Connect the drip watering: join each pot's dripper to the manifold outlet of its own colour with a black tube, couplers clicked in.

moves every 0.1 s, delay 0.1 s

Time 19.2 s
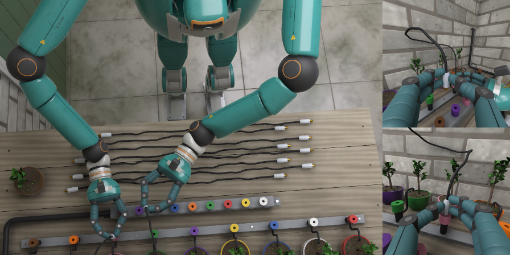C575 R450786253525501403405483475005t500490644i512512646m488511647e401735354 L475769271442502419419502558005t500512644i512490646m488489647e565725343

hold
Rt500529482i500476488m500473486
Rt500524487i500480491m500477489
Rt500525486i500479490m500476488
Rt500518491i500485493m500483492
R500501499t500505498i500495498m500495497
R500501500t500495501i500503500m500504499
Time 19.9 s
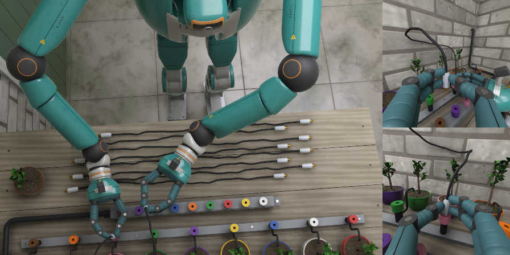C575 R450786253525501403405483475006t500489644i512512646m488512647e402735354 L475769271442502419419502558005t500512644i512490646m488489647e565725343

R499501502t500494501i500504500m500505499
R498501508t500494501i500504500m500505500
R496499517m500503501e490492505
R491490531504498504500t500499500i500501500m500501500
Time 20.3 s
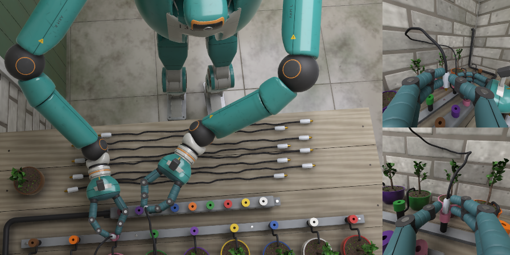C575 R449785257525501403405483475017t500482645i512516646m488516646e399733355 L475769271442502419419502558005t500512644i512490646m488489647e565725343

R489479540509494509500
R490470534514489514500m500499500
R494465522518485516500
R496461514519483516500
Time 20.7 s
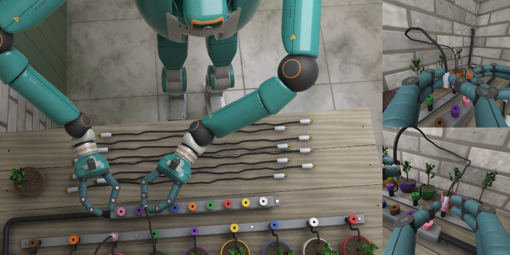C575 R445773271536525410414472458017t500482645i512516646m488516647e385710365 L475769271442502419419502558005t500512644i512490646m488489647e565725344

R496460511519481515500 L500500499
R496459509519480513500 L498498500
R494457506518479512500e503456511 L496495501
R490455505518480514500e506465507 L492492503
